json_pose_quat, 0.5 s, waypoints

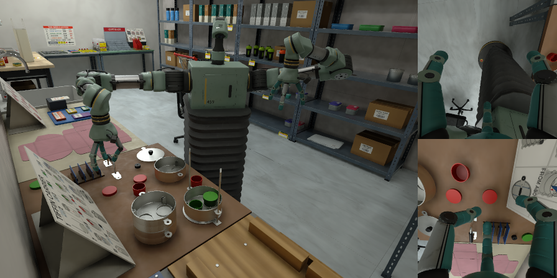R 382 -485 1011, 0 1 -100, 5 -100 -1, 54, tips 0 -21 147, 55 32 147, -19 10 146. L 267 256 1187, 0 0 -100, 81 -58 0, 142, tips 0 82 147, 71 -41 147, -71 -41 147. Base. Camera 1242 -264 1499, -88 17 -43, 17 98 4
{"right": {"position": [0.382, -0.485, 1.011], "rotation": [0.003, -1.000, -0.025, -0.002], "gripper": 0.054, "thumb": [0.000, -0.021, 0.147], "index": [0.055, 0.032, 0.147], "middle": [-0.019, 0.010, 0.146]}, "left": {"position": [0.267, 0.256, 1.187], "rotation": [0.001, -0.890, -0.457, 0.001], "gripper": 0.142, "thumb": [0.000, 0.082, 0.147], "index": [0.071, -0.041, 0.147], "middle": [-0.071, -0.041, 0.147]}, "base": [0.000, 0.000, 0.000]}

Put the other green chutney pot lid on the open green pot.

{"right": {"position": [0.311, -0.683, 0.944], "rotation": [-0.001, -0.978, 0.209, 0.000], "gripper": 0.055, "index": [0.054, 0.032, 0.147], "middle": [-0.019, 0.011, 0.146]}, "left": {"position": [0.267, 0.255, 1.187], "rotation": [0.000, -0.890, -0.456, 0.002]}}
